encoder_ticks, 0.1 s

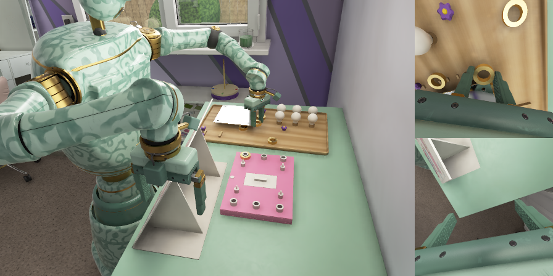R joints 120 61 -100 94 -120 120 -100, 509 -369 282, 0 1 -100, 100 3 0, 110. L joints 88 63 -98 98 -123 84 -13, 483 367 49, 1 -1 -100, -43 -90 1, 36. Torso joints 274. Base. Camera 767 -731 700, -36 76 -54, 92 39 -7
3415,2739,916,3113,678,3410,912,110,3046,2769,929,3162,654,3000,1895,36,274,0,0,2048

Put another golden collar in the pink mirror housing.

3416,2739,916,3112,678,3411,911,110,3116,2753,910,3186,665,3054,1905,26,273,0,0,2048
